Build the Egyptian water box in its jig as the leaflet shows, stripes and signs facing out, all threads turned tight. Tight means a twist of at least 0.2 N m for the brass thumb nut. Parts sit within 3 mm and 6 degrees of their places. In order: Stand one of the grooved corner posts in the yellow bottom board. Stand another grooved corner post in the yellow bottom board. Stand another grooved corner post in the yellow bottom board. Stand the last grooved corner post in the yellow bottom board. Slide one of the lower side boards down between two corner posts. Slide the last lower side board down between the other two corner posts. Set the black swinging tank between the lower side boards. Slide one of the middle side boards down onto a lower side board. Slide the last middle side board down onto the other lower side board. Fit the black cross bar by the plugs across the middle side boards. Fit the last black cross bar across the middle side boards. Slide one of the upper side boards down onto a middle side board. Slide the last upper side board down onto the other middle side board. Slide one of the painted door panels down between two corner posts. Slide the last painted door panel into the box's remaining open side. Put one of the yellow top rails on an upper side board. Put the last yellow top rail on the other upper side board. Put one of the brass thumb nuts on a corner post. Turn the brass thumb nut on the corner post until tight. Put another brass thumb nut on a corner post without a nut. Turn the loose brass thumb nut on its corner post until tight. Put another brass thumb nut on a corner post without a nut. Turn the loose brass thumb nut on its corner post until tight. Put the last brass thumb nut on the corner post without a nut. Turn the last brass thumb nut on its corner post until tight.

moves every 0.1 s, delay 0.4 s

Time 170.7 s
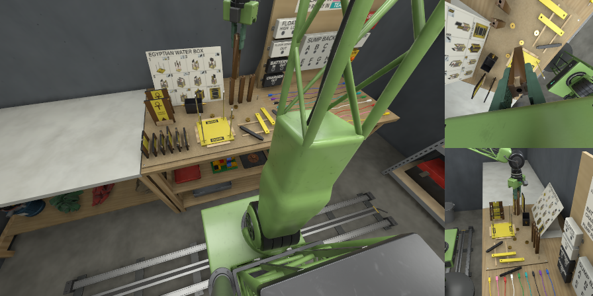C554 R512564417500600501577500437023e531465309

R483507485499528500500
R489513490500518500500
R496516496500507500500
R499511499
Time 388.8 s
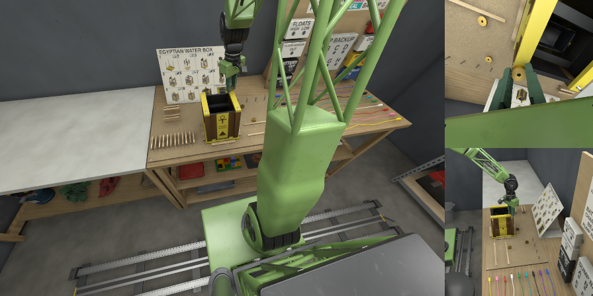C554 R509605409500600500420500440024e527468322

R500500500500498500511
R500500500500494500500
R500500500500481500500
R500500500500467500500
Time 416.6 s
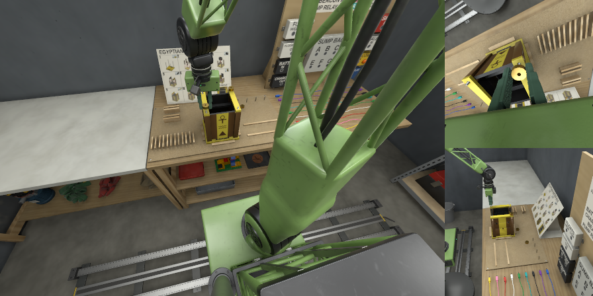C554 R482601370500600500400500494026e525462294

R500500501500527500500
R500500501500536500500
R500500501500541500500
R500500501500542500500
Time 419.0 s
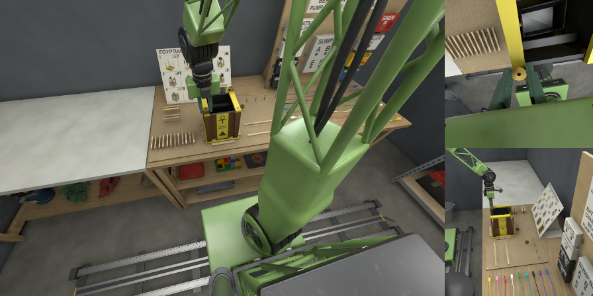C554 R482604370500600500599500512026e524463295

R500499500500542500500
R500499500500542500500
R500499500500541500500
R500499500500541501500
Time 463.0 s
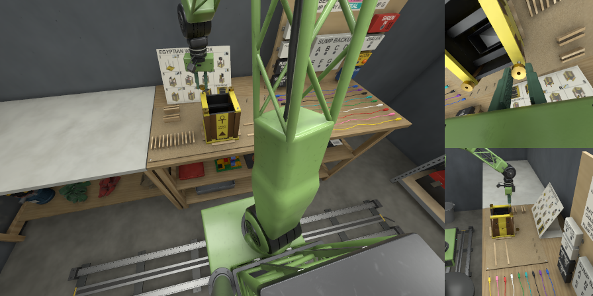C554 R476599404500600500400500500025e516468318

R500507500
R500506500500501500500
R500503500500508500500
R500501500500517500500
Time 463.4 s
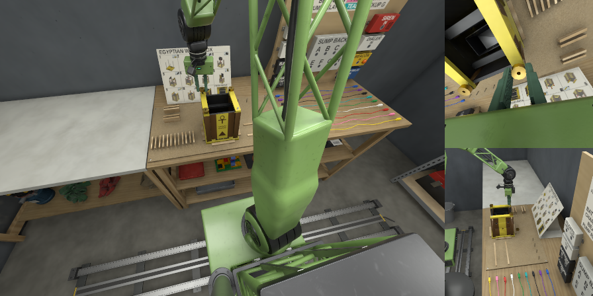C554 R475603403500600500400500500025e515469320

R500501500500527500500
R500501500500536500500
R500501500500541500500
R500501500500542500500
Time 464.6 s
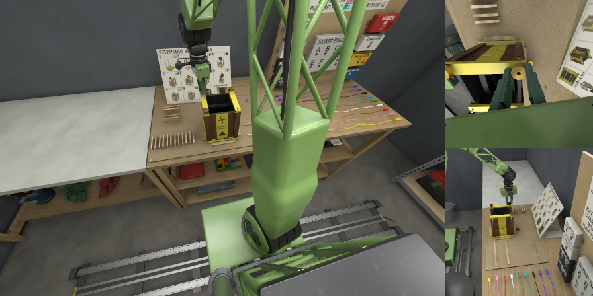C554 R476604403500600500475500597024e514469321

R500501500500541500500
R500501500500541500500
R500501500500542500500
R500501500500542500500
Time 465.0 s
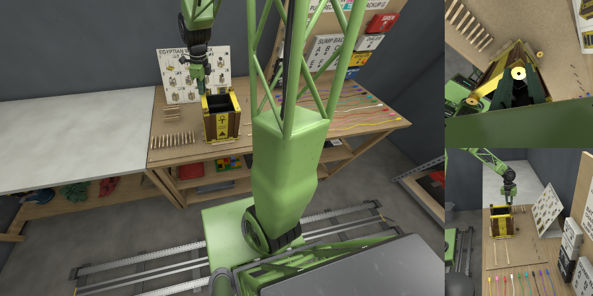C554 R476604403500600500535500594024e514469321

R500501500500541501500
R500501500500541501500
R500501500500542500500
R500501500500542500500
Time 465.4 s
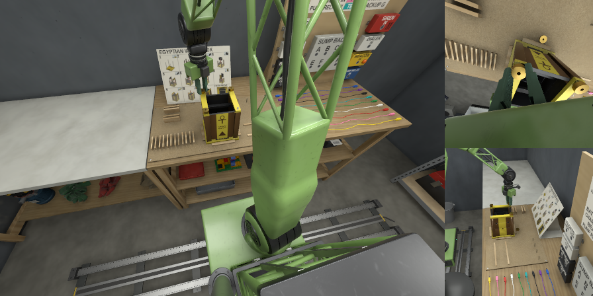C554 R476604403500600500583500556024e514469321

R500500501500542500500
R500500501500541500500
R500500500500541500500
R500500500500541500500
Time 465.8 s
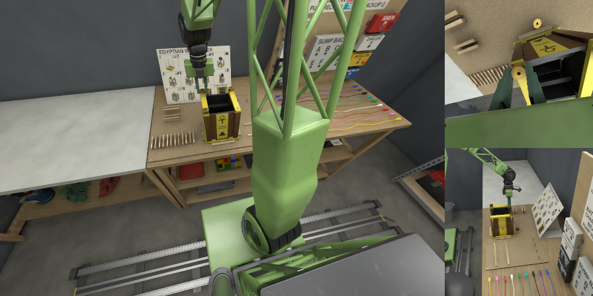C554 R475604403500600500600500497024e514469321

R500500500500541500500
R500500500500541500500
R500500500500541500500
R500500500500541500500
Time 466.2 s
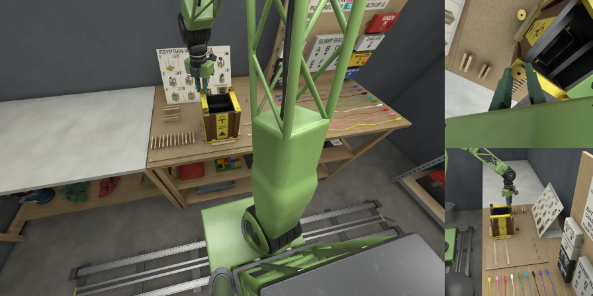C554 R475604403500600500580500440024e514469321

R500500500500541500500
R501500500500541500500
R501500500500541500500
R500500500500541500500
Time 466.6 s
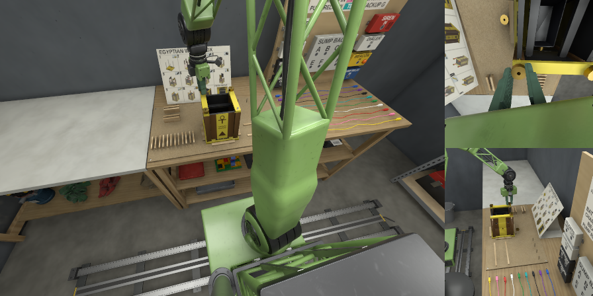C554 R475604403500600500530500405024e514469321

R500500500500541500500
R500500500500538500500
R500500500500530500500
R500500500500520500500
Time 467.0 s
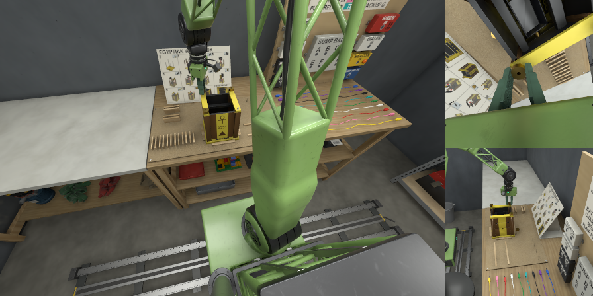C554 R475604403500600500470500405024e514469321

R500500500500510500500
hold
hold
R500500500500498500511
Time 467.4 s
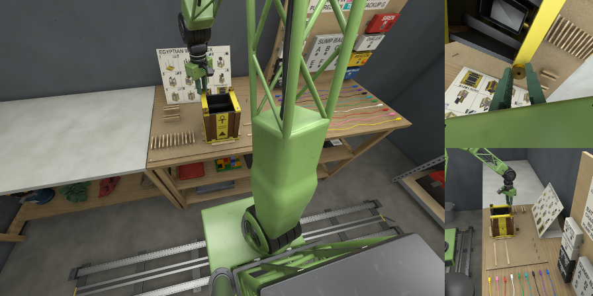C554 R475604403500600500431500428024e514469321

R500500500500494500500
R500500500500481500500
R500500500500467500500
R500500500500460500500
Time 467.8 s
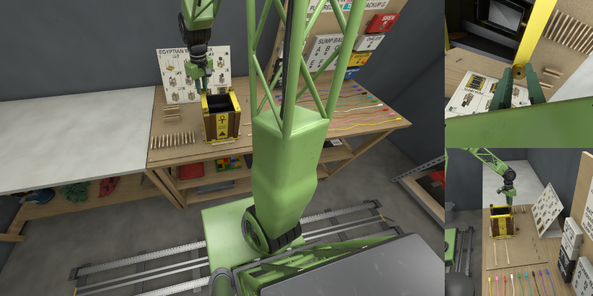C554 R475604403500600500430500429024e514469321

R500500500500459500500
R500500500500460500500
R500500500500460500500
R500500500500460500500
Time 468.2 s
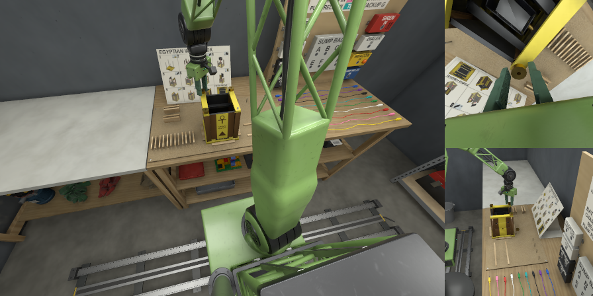C554 R475604403500600500465500406035e514469321

R501500500500460500500
R501500500500460500500
R500500500500459500500
R499500500500459500500
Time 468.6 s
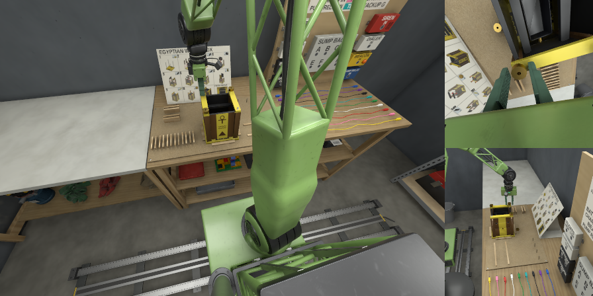C554 R475604403500600500525500403035e514469321

R500500500500460500500
R500500500500460500500
R500500500500460500500
R500500500500460500500
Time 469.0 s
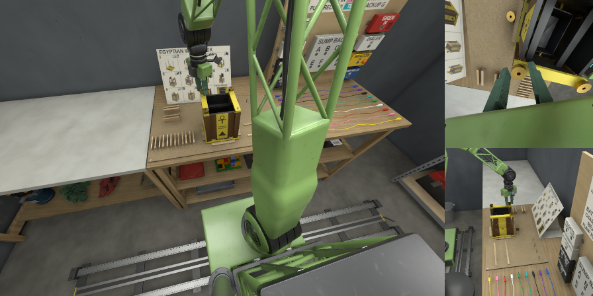C554 R475604403500600500576500435035e514469321

R500500500500459500500
R500500500500459500500
R500500500500460500500
R500500500500460500500
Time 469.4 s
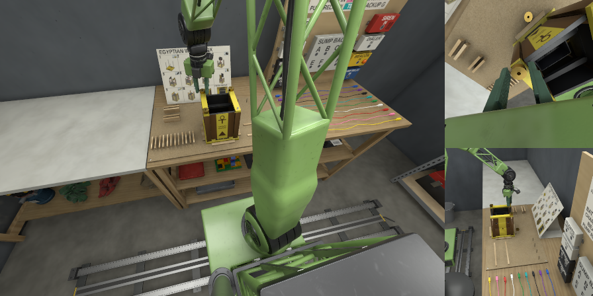C554 R476604403500600500599500490035e514469321

R500500500500460500500
R500500500500460500500
R500500500500459500500
R500500500500459500500
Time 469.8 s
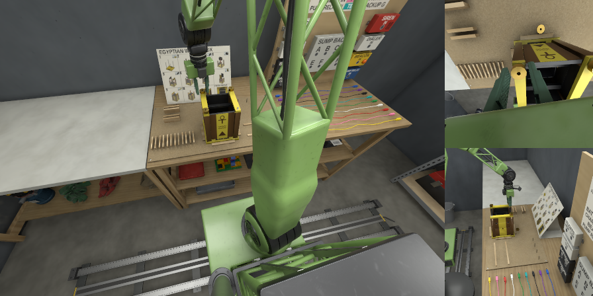C554 R476604403500600500587500549035e514469321

R500500500500460500500
R500500500500460500500
R500500500500460500500
R500500500500460500500
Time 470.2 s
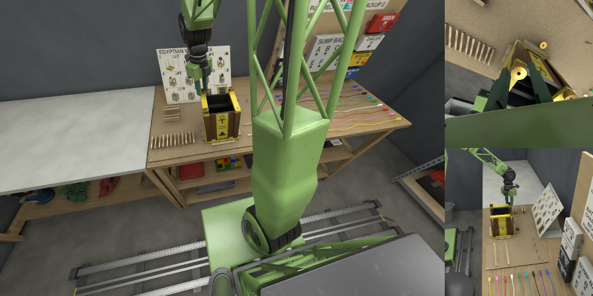C554 R476604403500600500543500590035e514469321

R500500500500459500500
R500500500500459500500
R500500500500460500500
R500500500500460500500
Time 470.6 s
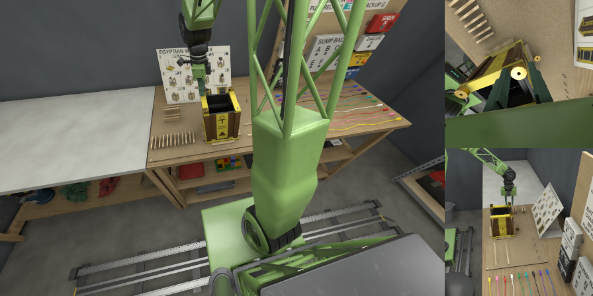C554 R476604403500600500485500599035e514469321

R500500500500460500500
R500500500501460500500
R500500500501459500500
R500500500500460500500
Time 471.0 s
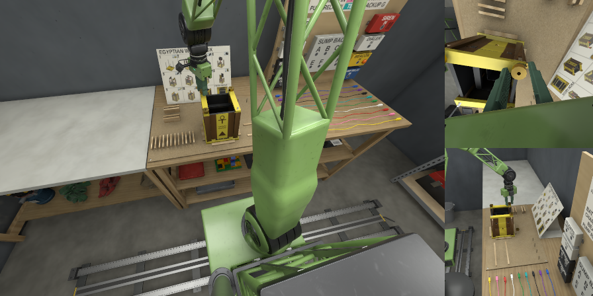C554 R476604403500600500431500572035e514469321

R500500500500469500500
R500500500500480500479
R500500500500491500500
R500501501500501500500
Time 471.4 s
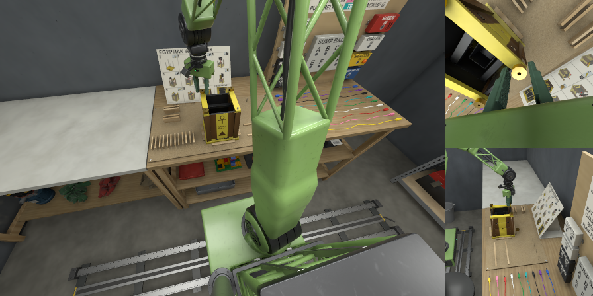C554 R476604403500600500402500520035e514469321

R500501500500517500500
R500501500500533500500
R500501500500540500500
R500501500500541500500
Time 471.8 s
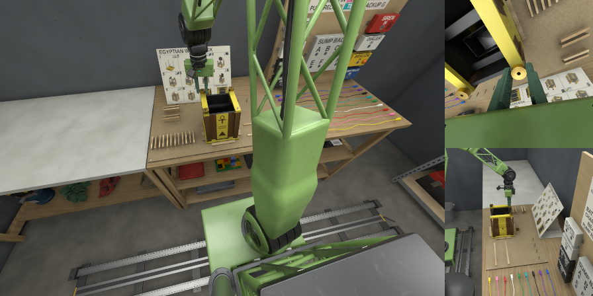C554 R476604403500600500400500503025e514469321

R500501500500541500500
R500501500500541500500
R500501500500542500500
R500501500500542500500
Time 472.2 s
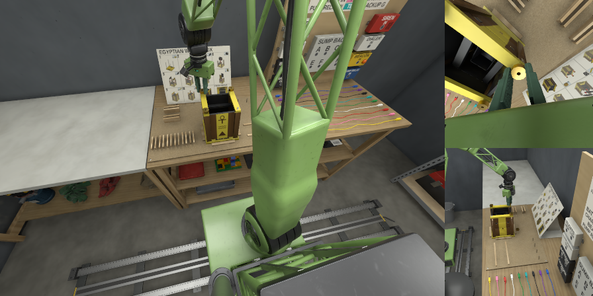C554 R476604403500600500416500554024e514469321

R500501500500541500500
R500501500500541500500
R500501500500541500500
R500500500500541500500
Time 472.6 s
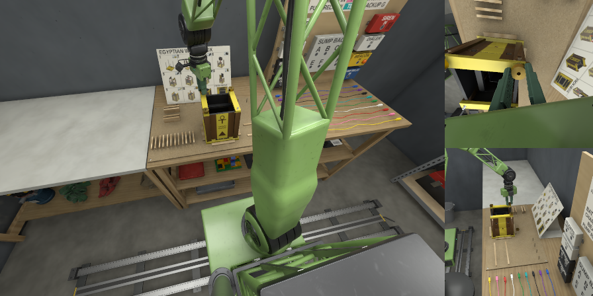C554 R476604403500600500463500593024e514469321

R500500500500541500500
R500500500500541500500
R500500500500541500500
R500500500500541500500
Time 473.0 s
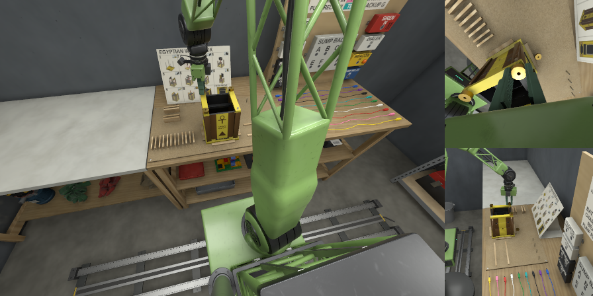C554 R476604403500600500523500597024e514469321

R500500500500541500500
R500500500500541500500
R500500500500541500500
R500500500500541500500
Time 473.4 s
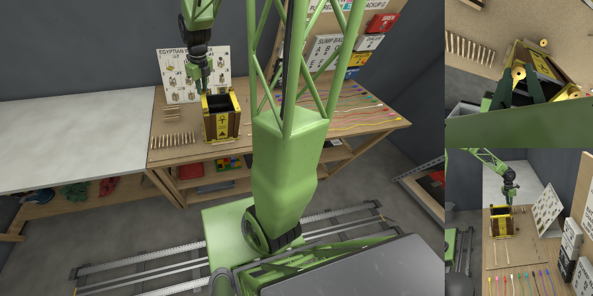C554 R476604403500600500575500566024e514469321

R500500500500541500500
R500500500500541500500
R500500500500541500500
R500500500500541500500
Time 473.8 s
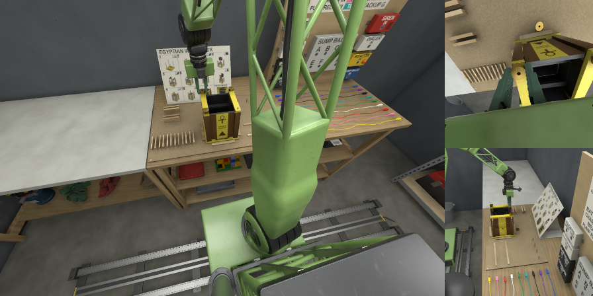C554 R476604403500600500599500510024e514469321

R500500500500541500500
R500500500500541500500
R500500500500541500500
R500500500500541500500
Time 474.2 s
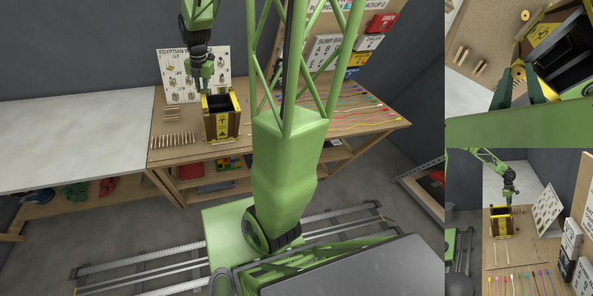C554 R475604403500600500587500451024e514469321

R500500500500541500500
R501500500500541500500
R501500500500541500500
R500500500500541500500
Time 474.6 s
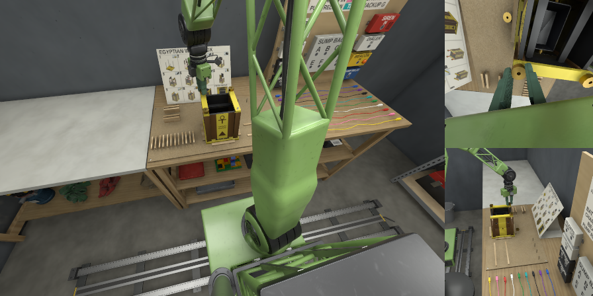C554 R475604403500600500542500409024e514469321

R500500500500540500500
R500500500500540500500
R501500500500540500500
R501500500500533500500
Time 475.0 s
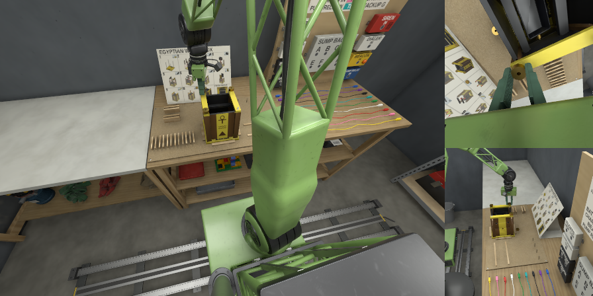C554 R475604403500600500482500402024e514469321

R500500500500523500500
R500500500500512500500
hold
hold
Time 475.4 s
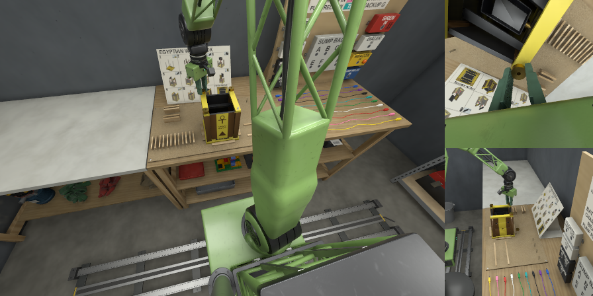C554 R476605403500600500432500426024e514469321

R500500500500498500511
R500500500500494500500
R500500500500481500500
R500500500500467500500
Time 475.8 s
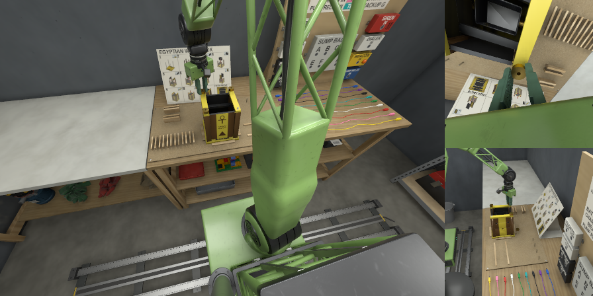C554 R475605403500600500425500434024e514469321

R500500500500460500500
R500500500500459500500
R500500500500460500500
R500500500500460500500
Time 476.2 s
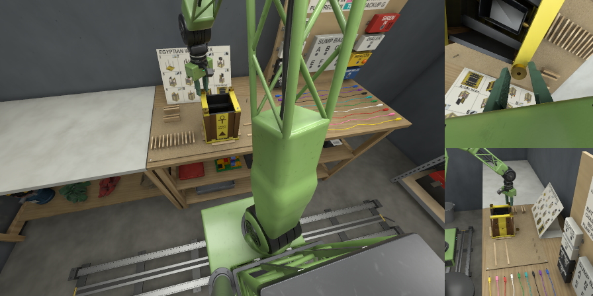C554 R475605403500600500446500416035e514469321

R500500500500460500500
R500500500500460500500
R500500500500460500500
R500500500500459500500
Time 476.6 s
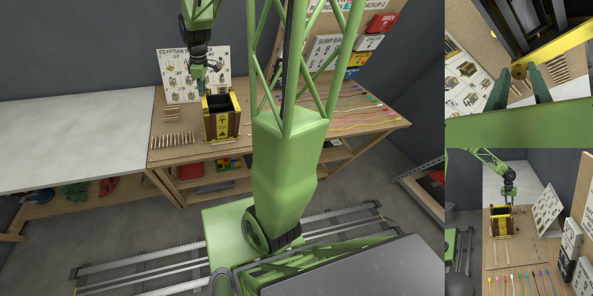C554 R475605403500600500504500400035e514469321

R500500500500459500500
R500500500500460500500
R500500500500460500500
R500500500500460500500
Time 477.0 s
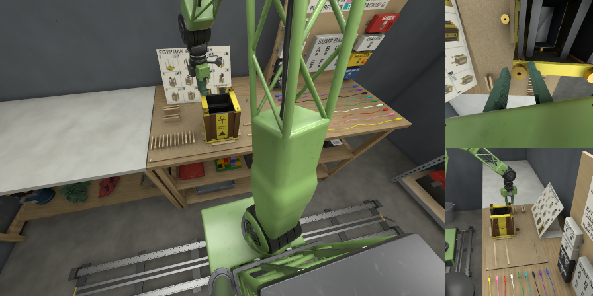C554 R475605403500600500560500420035e514469321

R500500500500460500500
R500500500500459500500
R500500500500459500500
R500500500500460500500
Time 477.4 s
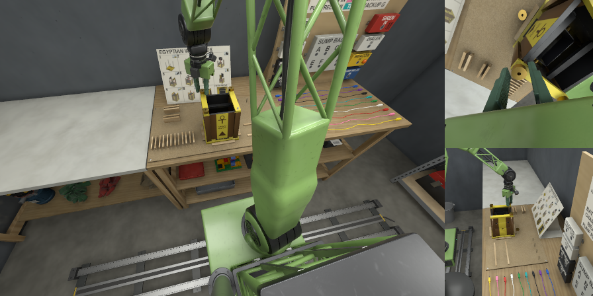C554 R475605403500600500595500469035e514469321

R500500500500460500500
R500500500500460500500
R500500500500460500500
R500500500500460500500
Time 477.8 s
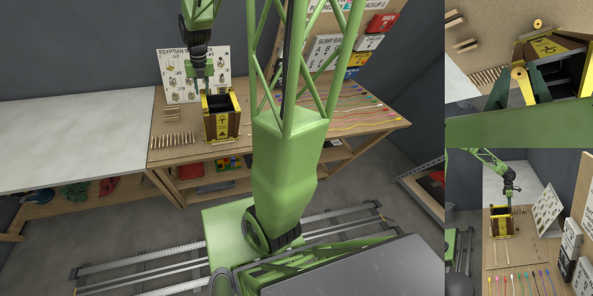C554 R475605403500600500596500529035e514469321

R500500500500459500500
R500500500500459500500
R500500500500460500500
R500500500500460500500
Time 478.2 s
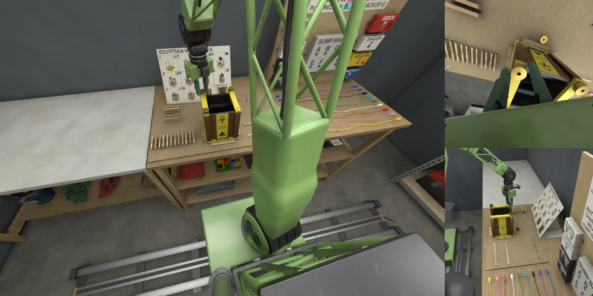C554 R475605403500600500562500578035e514469321

R500500500500460500500
R500500500500460500500
R500500500500459500500
R500500500500459500500
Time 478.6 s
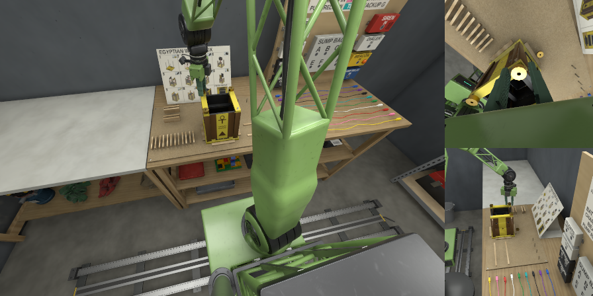C554 R475605403500600500513500599035e514469321

R500500500500460500500
R500500500500460500500
R500500500500460500500
R500500500500460500500
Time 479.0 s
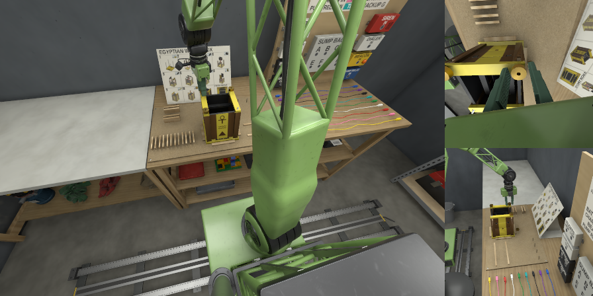C554 R475604403500600500447500585035e514469321

R501500500501461500500
R501500500500469500500
R500500500500479500479
hold
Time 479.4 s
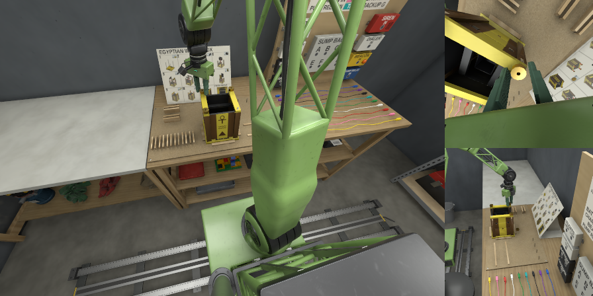C554 R475604403500600500408500540035e514469321

R500501499500501500500
R500501500500517500500
R500501500500532500500
R500501500500540500500
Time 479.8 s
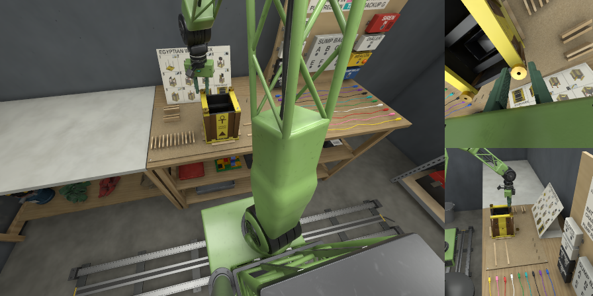C554 R476605403500600500400500508027e514469321

R500501500500541500500
R500501500500541500500
R500501500500541500500
R500500500500541500500
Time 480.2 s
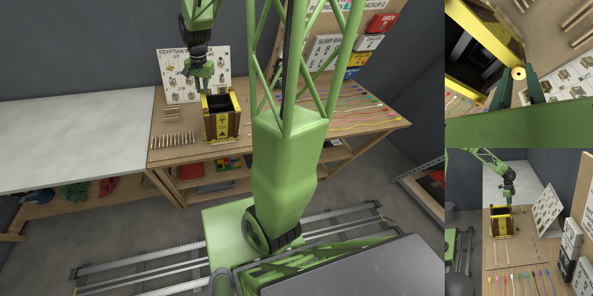C554 R476605403500600500411500546024e514469321

R500500500500541500500
R500500500500541500500
R500500500500540500500
R500500500500540500500
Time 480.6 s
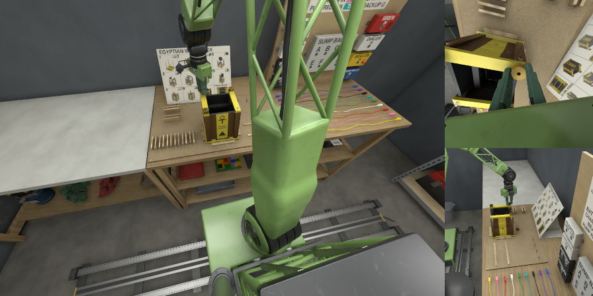C554 R476605403500600500453500588024e514469321

R500500500500541500500
R500500500500541500500
R500500500500540500500
R500500500500540500500
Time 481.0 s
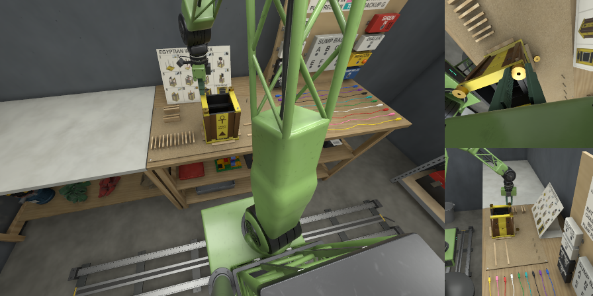C554 R476605403500600500512500599024e514469321

R500500500500541500500
R500500500500541500500
R500500500500540500500
R500500500500540500500
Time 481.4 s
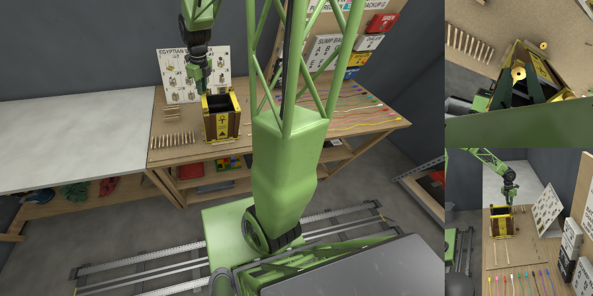C554 R476605403500600500567500574024e514469321

R500500500500540500500
R500500500500541500500
R500500500500541500500
R500500500500540500500
